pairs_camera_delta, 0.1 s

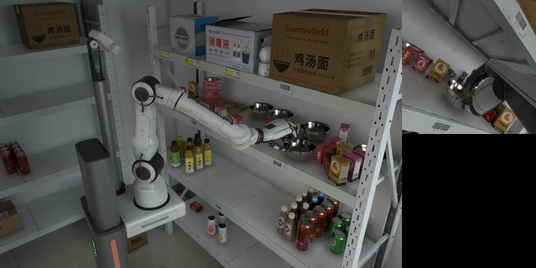R 385 40 1480, 61 54 59, 65 -76 2, 34, tips 21 39 176, 34 94 178, 9 95 177, -14 58 94, -30 56 85. Camera 768, -3 -90 -43

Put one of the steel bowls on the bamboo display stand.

position x=+0 y=+0 z=+1 grip=+1 thumb thumb_x=+0 thumb_y=-1 thumb_z=+0 middle middle_x=+0 middle_y=+0 middle_z=+0 ring ring_x=+0 ring_y=+0 ring_z=+0 little little_x=+0 little_y=+0 little_z=+0
